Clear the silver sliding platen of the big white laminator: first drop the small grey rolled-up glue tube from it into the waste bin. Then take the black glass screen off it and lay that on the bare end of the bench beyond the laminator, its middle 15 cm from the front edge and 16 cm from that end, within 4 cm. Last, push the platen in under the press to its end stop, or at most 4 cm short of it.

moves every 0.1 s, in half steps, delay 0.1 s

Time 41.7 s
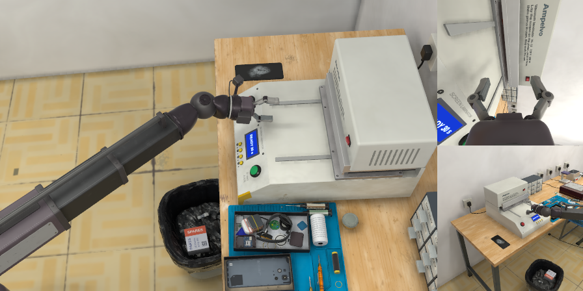C556 R523780470599516503516401501070e456773452

R479492500
hold
hold
hold
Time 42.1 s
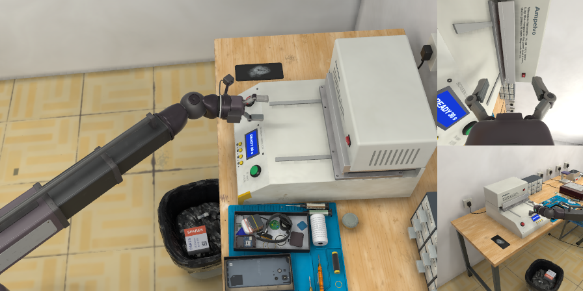C556 R520779470599514503514401501070e453773452

hold
hold
hold
hold
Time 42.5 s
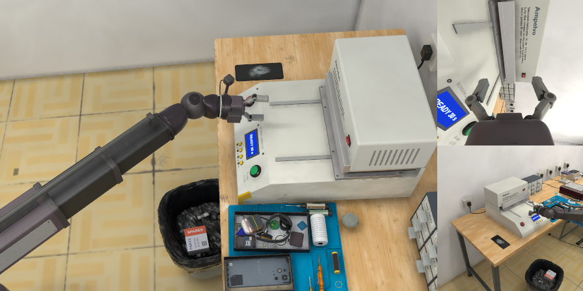C556 R520779470599514503514401501070e453773452

hold
hold
hold
hold
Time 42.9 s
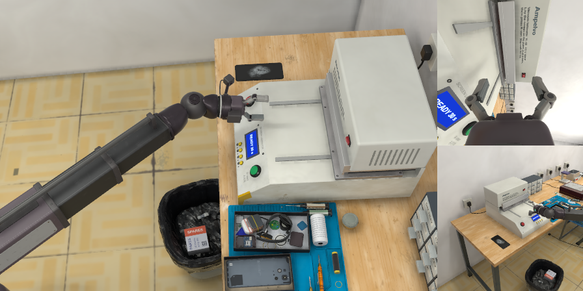C556 R520779470599514503514401501070e453773452

done
